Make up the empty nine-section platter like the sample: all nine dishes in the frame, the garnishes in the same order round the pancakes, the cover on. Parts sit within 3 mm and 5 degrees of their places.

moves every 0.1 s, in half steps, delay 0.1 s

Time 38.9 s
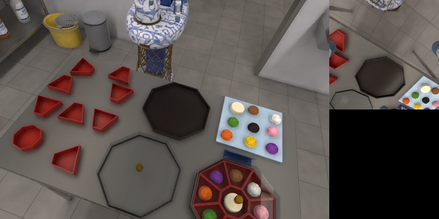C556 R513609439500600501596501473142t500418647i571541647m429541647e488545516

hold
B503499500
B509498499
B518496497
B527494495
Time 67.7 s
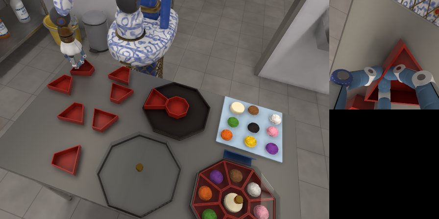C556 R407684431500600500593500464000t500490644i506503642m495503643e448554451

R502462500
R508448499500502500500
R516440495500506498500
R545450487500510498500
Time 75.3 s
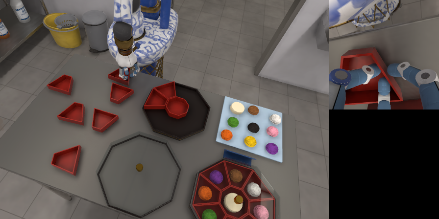C556 R468685419500600505550505413014t500485646i513507646m487508646e473551455

Rt500502500i499500500m501499500
Rt500505498i494497497m506497497
Rt500502500i498499500m502499500
Rt500502499i497498498m503498498
Rt500508496i489494494m511494494
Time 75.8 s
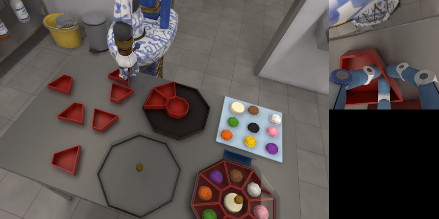C556 R468685419500600505550505413009t500487646i511506646m489506645e473551455

Rt500516491i480488486m520488486
Rt500518490i478487484m522488484
Rt500515491m519492487
hold
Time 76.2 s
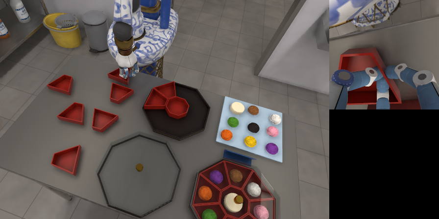C556 R468685419500600505550505413000t500492643i508505644m494501642e473551455

Rm518491487
R500496500
R500482500
R500466500
R502454498500502500500
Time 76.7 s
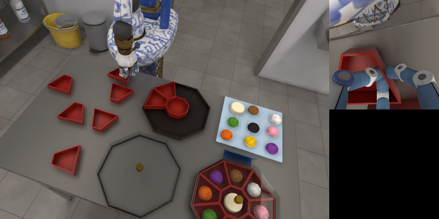C556 R468682419500600505550504413000t500492643i508505644m494501642e472549459

R505448492500506500500
R514454477502510500500
R525466458502514500500
R541480437500518500500m519492487e528510472
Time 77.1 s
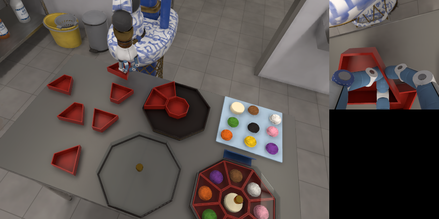C556 R470672415500600506545505411000t500492643i508505644m494501642e471548464

R550488424500524500500
R553494416500528500500
R553498416500530500500
R555500416498530500500
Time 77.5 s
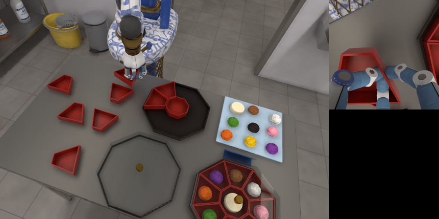C556 R480670401501600506530506405000t500492643i508505644m494501643e477551456

R555502414498530500500
R553502414498530498500
R553500414498532498500
R553500416498530500500
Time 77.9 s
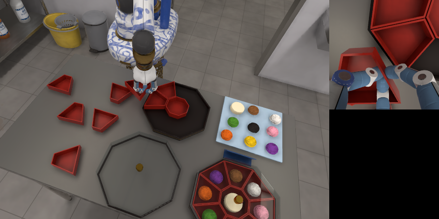C556 R493670380502600506504506400000t500492643i508505644m494501643e488561440

R553504416500528500500
R548508421498524498500
R539512433498520498500
R528514454498514498500
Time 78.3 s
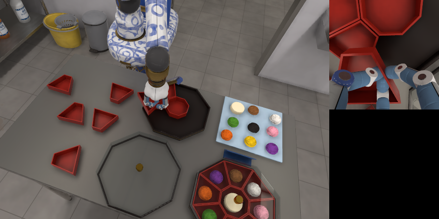C556 R503671364502600506486506401000t500492643i508505644m494501643e494570432

R514516471498508500500
R505510486498504500500
hold
hold
